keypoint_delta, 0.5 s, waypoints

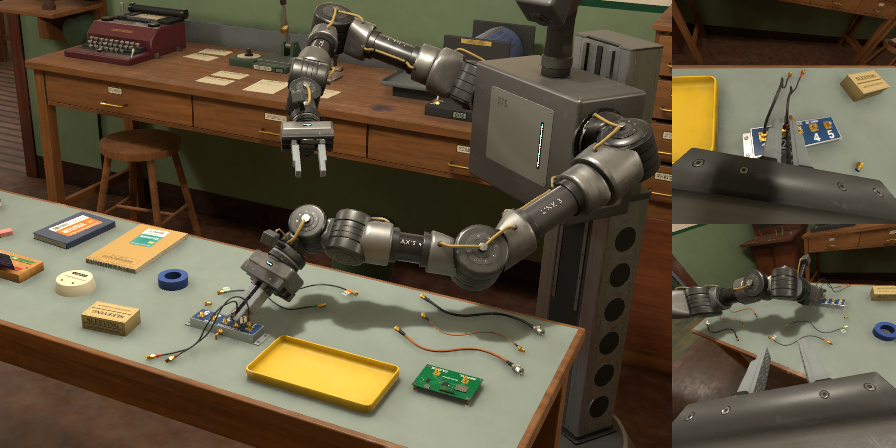R -41 656 1790, 10 47 -88, -99 0 -11, 40. L -161 810 1444, -61 60 -53, -66 -1 75, 8. Camera 849, 1 40 92, 100 -2 0

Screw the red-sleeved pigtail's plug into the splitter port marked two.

R500500500 L514502480483501538465500543
